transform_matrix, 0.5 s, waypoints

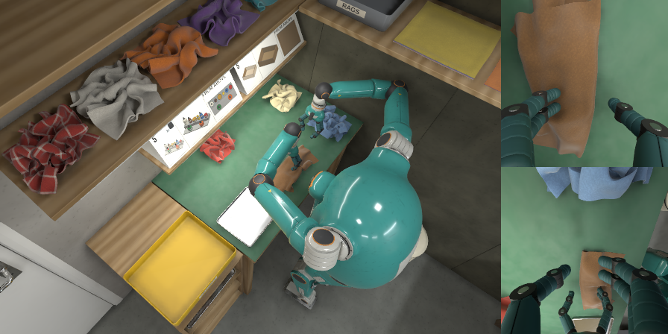R 383 -311 103, 0 21 -98, -100 0 0, 40, tips 0 -29 146, 12 28 147, -12 28 147. L 387 -152 34, 0 0 -100, 100 -1 0, 70, tips 0 44 146, 12 -43 147, -12 -43 146. Base. Camera 11 637 1422, 30 -41 -86, -79 -61 1
right matrix: -0.001 -1.000 0.004 0.383 -0.978 0.002 0.210 -0.311 -0.210 -0.004 -0.978 0.103; gripper: 0.040; thumb: 0.000 -0.029 0.146; index: 0.012 0.028 0.147; middle: -0.012 0.028 0.147
left matrix: 0.007 1.000 -0.002 0.387 1.000 -0.007 0.000 -0.152 0.000 -0.002 -1.000 0.034; gripper: 0.070; thumb: 0.000 0.044 0.146; index: 0.012 -0.043 0.147; middle: -0.012 -0.043 0.146
base: 0.000 0.000 0.000

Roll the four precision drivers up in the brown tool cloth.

right gripper: 0.039
left matrix: 0.007 1.000 0.001 0.387 1.000 -0.007 0.001 -0.152 0.001 0.001 -1.000 0.033; index: 0.012 -0.043 0.146; middle: -0.012 -0.043 0.147
